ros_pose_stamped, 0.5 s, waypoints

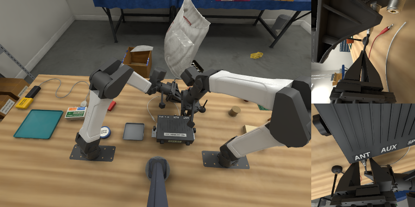R 252 -124 55, 15 17 -97, 0 99 17, 28. L 330 -124 54, -17 -94 -29, -3 29 -96, 4. Camera -88 4 634, 57 3 -82, 5 -100 0
right_pose: {position: {x: 0.2516, y: -0.1238, z: 0.0551}, orientation: {x: 0.007, y: 0.994, z: 0.086, w: 0.075}}
right_gripper: {position: 0.0281}
left_pose: {position: {x: 0.3295, y: -0.1241, z: 0.0540}, orientation: {x: -0.037, y: -0.801, z: 0.593, w: 0.076}}
left_gripper: {position: 0.0042}

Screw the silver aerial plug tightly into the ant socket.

right_pose: {position: {x: 0.2511, y: -0.1248, z: 0.0548}, orientation: {x: 0.020, y: 0.961, z: 0.273, w: 0.052}}
right_gripper: {position: 0.0133}
left_pose: {position: {x: 0.3297, y: -0.1240, z: 0.0541}, orientation: {x: -0.037, y: -0.801, z: 0.593, w: 0.076}}
left_gripper: {position: 0.0018}
